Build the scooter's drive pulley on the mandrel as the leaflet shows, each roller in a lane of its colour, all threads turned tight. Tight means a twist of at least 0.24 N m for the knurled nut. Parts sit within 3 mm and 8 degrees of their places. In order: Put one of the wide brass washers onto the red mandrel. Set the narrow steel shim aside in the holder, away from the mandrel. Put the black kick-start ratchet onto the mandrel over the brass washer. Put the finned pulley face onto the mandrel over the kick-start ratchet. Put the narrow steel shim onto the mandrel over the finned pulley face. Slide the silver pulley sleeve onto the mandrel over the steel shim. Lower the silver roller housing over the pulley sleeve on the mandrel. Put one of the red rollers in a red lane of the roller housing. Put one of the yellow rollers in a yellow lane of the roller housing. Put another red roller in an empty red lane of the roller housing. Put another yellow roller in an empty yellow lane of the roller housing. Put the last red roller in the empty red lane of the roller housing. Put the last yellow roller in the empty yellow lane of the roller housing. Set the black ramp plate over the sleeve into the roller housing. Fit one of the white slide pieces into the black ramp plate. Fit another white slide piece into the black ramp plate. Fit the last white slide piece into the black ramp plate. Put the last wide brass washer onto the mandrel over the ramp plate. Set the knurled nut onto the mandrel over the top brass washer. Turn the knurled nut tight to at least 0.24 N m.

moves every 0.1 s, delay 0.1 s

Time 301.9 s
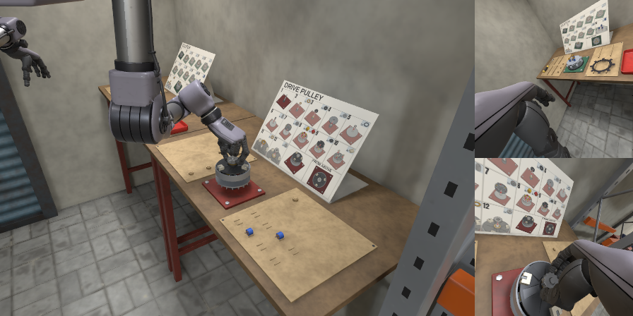C531 R497625455500600500596500473029t518523625i522568625m505566625r488543556l472540551e453562383 L307589546500600500493500400096t515512623i526395624m505394625r484394622l460398603e319549443

R501500501500500500500t496500499i500502500m500500499
Rt496496499i500505500m500504499r500499501l500500501
Rt498495499i501506500m500508500r500498505l500499504
Rt500495500m500509501r500497506
R500500501500498500500t502499500i500501500m500504501r500498507l500499504
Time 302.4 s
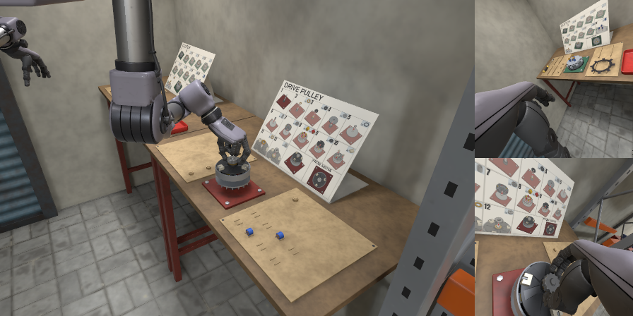C531 R498625455500600500596500473039t512519623i523574625m505572624r488542558l472540553e454562384 L307589546500600500493500400096t515512623i526395624m505394625r484394622l460398603e319549443

R500500502500489500500t502501501r500499505l500499504
R500499502500481500500t502503500r500500504l500498504
R499499501500485500500t501505500i500496500m500496500
R500500501501493500500t501505500m500496500l500499502
Ri500496500m500496500r500500501
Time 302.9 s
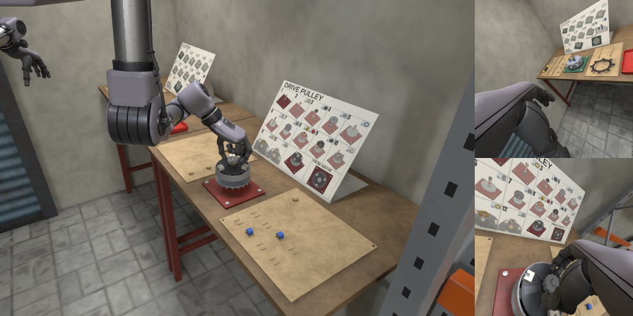C531 R497625456500600500600500491037t515521624i523572625m505573625r489540565l473538559e453561380 L307589546500600500493500400096t515512623i526395624m505394625r484394622l460398603e319549443

R500500499t500503500i500496500m500496500
Rt500498500i500496500m500496500
R500500500i500496500m500496500
Ri500496500m500501500
Ri500496500m500501500
